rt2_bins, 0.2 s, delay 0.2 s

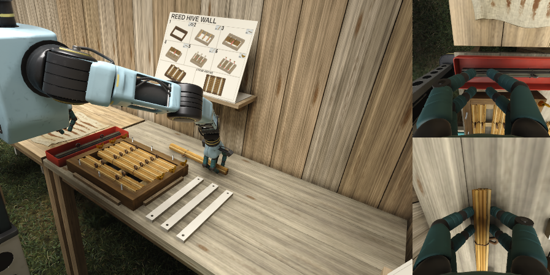R 629 -256 21, 31 -1 -95, -95 3 -31, 22, tips 19 -18 130, 19 21 131, -19 21 131, -19 -18 130. L 295 299 125, 0 0 -100, 100 2 0, 16, tips 19 16 131, 19 -16 131, -19 -16 131, -19 16 131. Base. Camera -219 -768 633, 74 50 -44, 59 -81 7

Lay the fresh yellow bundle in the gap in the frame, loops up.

0 123 128 139 128 133 128 238 128 128 128 128 128 128 128 128 128 128 128 128 128 128 128 128 128 128 217 128 128 128 128 128 128 128 128 128 128 128 128 128 128 128
